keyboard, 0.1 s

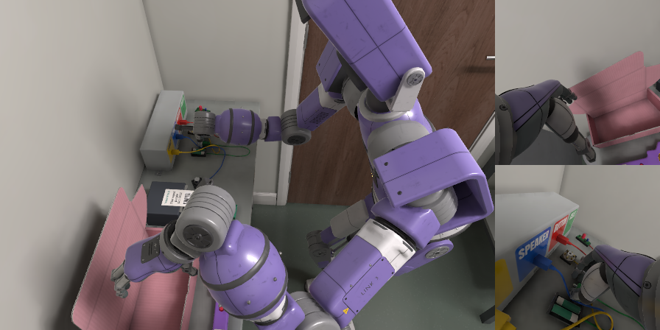R -189 968 925, -17 99 1, 7 0 100, 20, tips 15 29 124, 24 64 125, 6 64 125, -10 40 66. L -169 619 264, 0 100 0, 99 0 11, 96, tips 15 12 123, 21 -106 124, 4 -106 125, -13 -107 122. Base. Camera 987, -1 77 64, 100 2 0

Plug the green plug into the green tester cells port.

R> d7 s1
